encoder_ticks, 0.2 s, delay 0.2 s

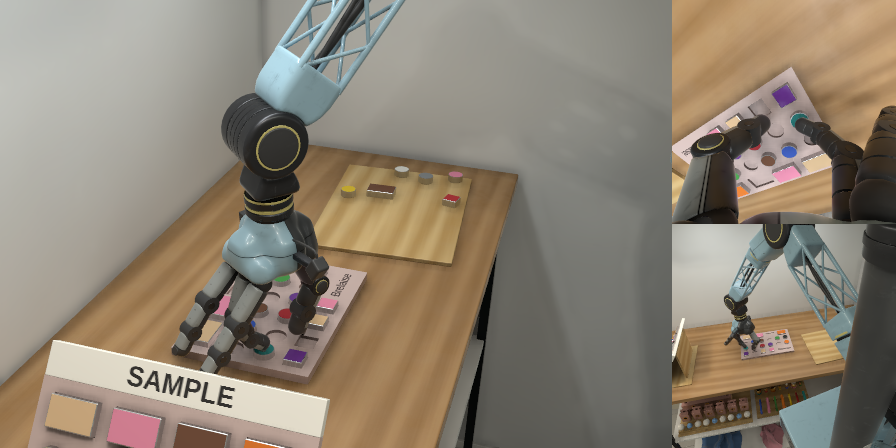R joints -7 50 14 95 -20 41 -10, 726 195 45, -5 -5 -100, 74 67 -7, 33, tips 0 -31 176, 30 123 159, 0 25 176, -30 124 157. Torso joints 532. Camera 584 1146 694, 7 -89 -46, -100 -9 3
1971,2615,2212,3129,1825,2517,1929,33,0,-31,176,30,123,159,0,25,176,-30,124,157,532

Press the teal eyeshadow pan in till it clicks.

2015,2582,2229,3182,1823,2467,1886,43,0,-32,176,30,125,157,0,33,179,-30,124,156,532
